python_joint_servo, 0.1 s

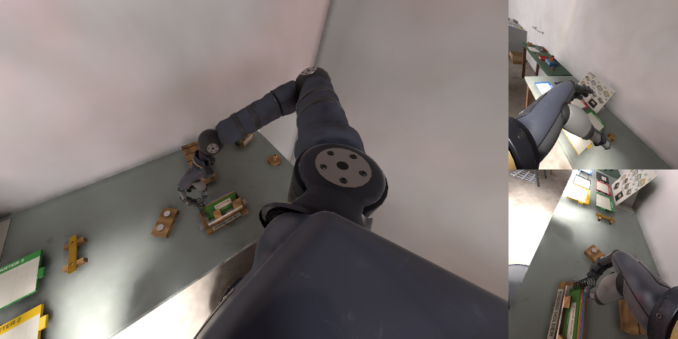R joints 87 69 -111 121 87 -37 7, 403 -192 966, -24 10 -97, 68 72 -9, 17, tips 15 30 124, 24 62 125, 6 62 125, -10 40 61, -21 39 55. L joints 2 38 69 141 79 -92 66, 360 400 1288, 66 -62 -43, -73 -66 -17, 96, tips 15 12 123, 21 -106 124, 4 -106 125, -13 -107 122, -28 -104 102. Torso joints 785. Base. Head -57 52. Camera 91 -63 1490, 34 -52 -78, -84 -54 0
right.servo_j([1.518, 1.199, -1.942, 2.116, 1.514, -0.643, 0.126])
right.gripper.move(0.017)
right.move_thumb(0.015, 0.030, 0.124)
right.move_index(0.024, 0.062, 0.125)
right.move_middle(0.006, 0.062, 0.125)
right.move_ring(-0.010, 0.040, 0.061)
right.move_little(-0.021, 0.039, 0.055)
left.servo_j([0.029, 0.668, 1.199, 2.456, 1.382, -1.607, 1.148])
left.gripper.move(0.096)
left.move_thumb(0.015, 0.012, 0.123)
left.move_index(0.021, -0.106, 0.124)
left.move_middle(0.004, -0.106, 0.125)
left.move_ring(-0.013, -0.107, 0.122)
left.move_little(-0.028, -0.104, 0.102)
torso.move(0.785)
base.move(0.000, 0.000, 0.000)
head.move(-0.998, 0.902)

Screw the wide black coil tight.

right.servo_j([1.454, 1.198, -1.869, 2.209, 1.149, -0.759, 0.691])
right.gripper.move(0.002)
right.move_thumb(0.016, 0.040, 0.121)
right.move_index(0.023, 0.056, 0.123)
right.move_middle(0.006, 0.056, 0.122)
right.move_ring(-0.010, 0.040, 0.059)
right.move_little(-0.021, 0.040, 0.053)
left.servo_j([0.030, 0.671, 1.198, 2.456, 1.382, -1.607, 1.151])
head.move(-0.996, 0.901)
